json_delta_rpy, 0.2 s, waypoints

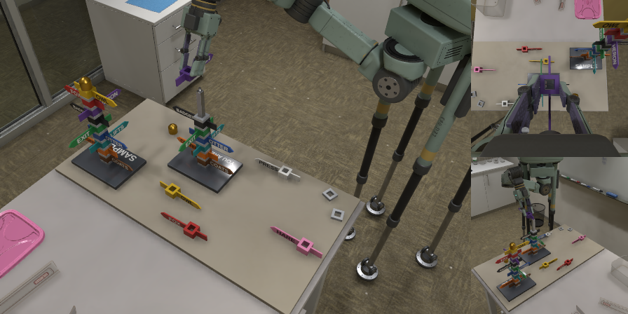R 796 -188 1130, 38 22 -90, 51 -86 0, 33. Base. Camera 1108 759 1802, -30 -63 -72, -91 42 0

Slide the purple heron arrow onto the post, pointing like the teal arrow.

{"arm": {"position": {"x": -0.1, "y": -0.7, "z": 0.1}, "grip": 0.20}, "base": {"forward": -14.7, "left": 24.1, "turn_left": 0.0}}
